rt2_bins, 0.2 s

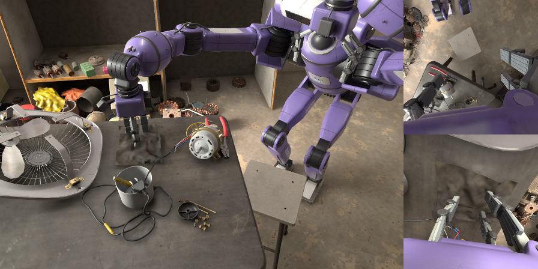R 813 -321 767, 0 0 -100, -67 -74 0, 56. L 479 92 1006, 0 0 -100, 0 100 0, 128. Camera 1259 302 1433, -58 -46 -67, -62 78 0

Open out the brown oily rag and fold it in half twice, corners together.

0 128 127 116 128 128 128 142 128 128 128 128 128 128 0
